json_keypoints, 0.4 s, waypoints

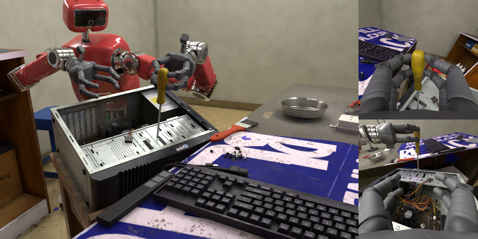R 584 411 866, 22 93 -31, 96 -27 -13, 70, tips 18 -43 146, 18 43 147, -18 43 147, -18 -43 147. L 652 653 920, 98 0 -18, 3 -98 20, 20, tips 19 17 145, 18 -18 145, -18 -17 146, -18 17 145. Camera 1417 1043 1104, -86 -39 -33, -41 91 -2
{"right": {"points": [558.3, 300.0, 903.8, 541.2, 423.0, 872.2, 627.3, 399.0, 860.6], "thumb": [18.4, -43.4, 146.4], "index": [18.4, 42.8, 146.7], "middle": [-18.4, 42.8, 146.7], "ring": [-18.4, -42.8, 146.7]}, "left": {"points": [533.6, 653.3, 941.7, 652.3, 633.8, 923.9, 650.9, 672.5, 916.2], "thumb": [18.6, 17.2, 145.4], "index": [18.4, -18.3, 145.3], "middle": [-18.4, -16.5, 145.6], "ring": [-18.4, 17.0, 145.5]}}

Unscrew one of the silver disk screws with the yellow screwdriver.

{"right": {"points": [558.5, 299.7, 904.0, 540.9, 422.7, 872.2, 627.4, 398.7, 860.4], "thumb": [18.4, -44.0, 146.9], "index": [18.4, 42.9, 147.0], "middle": [-18.4, 42.9, 147.0], "ring": [-18.4, -42.9, 147.0]}, "left": {"points": [549.0, 598.8, 947.9, 659.1, 637.8, 917.5, 648.0, 659.7, 915.3], "thumb": [18.4, -9.0, 132.1], "index": [20.4, 18.8, 123.3], "middle": [-16.4, 20.4, 124.6], "ring": [-16.4, -20.1, 124.5]}}
